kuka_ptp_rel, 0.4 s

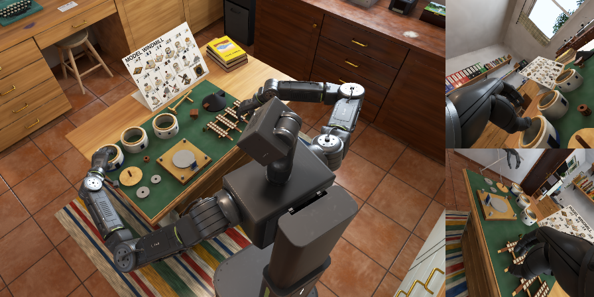R joints 77 64 -85 111 84 -48 -4, 501 -196 161, 0 0 -100, 64 77 0, 23, tips 12 21 105, 20 57 106, 5 58 106, -8 34 55, -18 33 49. L joints 20 50 -6 80 105 -41 -57, 610 384 171, 54 -31 -78, -68 40 -62, 28, tips 13 -19 104, 18 -59 105, 3 -59 105, -11 -60 102, -23 -61 92. Torso joints 687. Base. Camera -295 353 1226, 53 -29 -80, -51 -86 -3

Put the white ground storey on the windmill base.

R: PTP_REL {A1 0.03, A2 0.14, A3 0.07, A4 0.13, A5 0.05, A6 -0.05, A7 -0.02}
R: GRIP(23.4)
L: PTP_REL {A1 16.51, A2 -3.61, A3 -15.63, A4 -12.92, A5 -17.82, A6 -3.75, A7 16.30}
